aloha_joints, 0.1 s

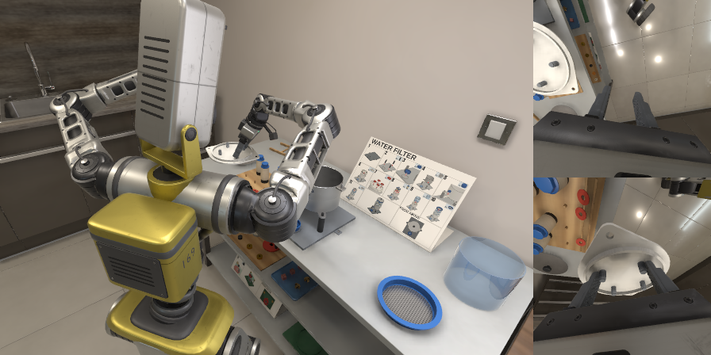R joints 112 11 -112 70 -46 62 137, 516 44 274, 0 44 -90, -100 0 0, 79. L joints 115 55 -89 103 -70 108 -98, 401 254 354, 0 0 -100, -50 86 0, 40. Torso joints 415. Base. Camera -405 -342 767, 81 25 -53, 31 -95 3
[2.011, 0.966, -1.548, 1.805, -1.220, 1.881, -1.716, 0.37, 1.954, 0.198, -1.959, 1.214, -0.797, 1.086, 2.385, 0.72, 0.415, 0.000, 0.000, 0.000]

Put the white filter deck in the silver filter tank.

[2.012, 0.965, -1.547, 1.807, -1.220, 1.881, -1.714, 0.37, 1.955, 0.203, -1.958, 1.220, -0.796, 1.084, 2.385, 0.62, 0.415, 0.017, -0.001, -0.114]
